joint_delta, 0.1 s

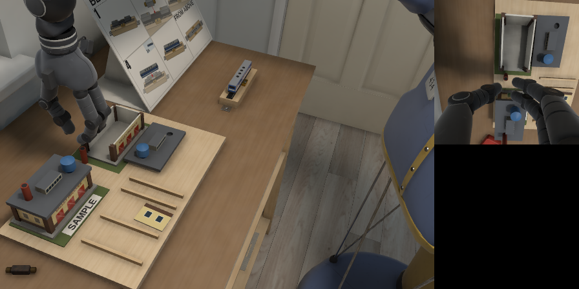R joints 120 9 -119 84 -69 32 2, 837 40 114, -1 0 -100, -95 32 1, 18, tips 0 -21 177, 15 20 178, -15 19 178. Torso joints 499. Camera 562 670 667, 0 -74 -67, -100 -6 6

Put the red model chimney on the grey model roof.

R494501501504506487506499t500500500i500500500m500501500
